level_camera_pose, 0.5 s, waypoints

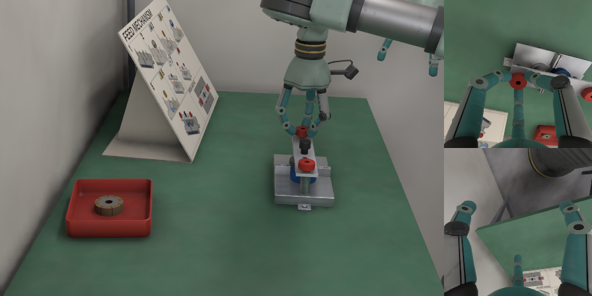R 459 432 1564, 0 100 0, -77 0 -63, 142, tips 0 -82 147, 71 41 147, -71 41 147. L 182 517 1338, 0 100 0, 65 0 -76, 26, tips 0 21 146, 17 -10 146, -20 -10 146. Base. Camera 605, 1 39 92, 100 -3 0
R615608641500600500423500437142t500500500i500500500m500500500 L545629584500600500565500424026t500500500i500500500m500500500 B500500500

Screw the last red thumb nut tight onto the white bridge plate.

L546630585500600500550500413036t500505500i504498500m497498500
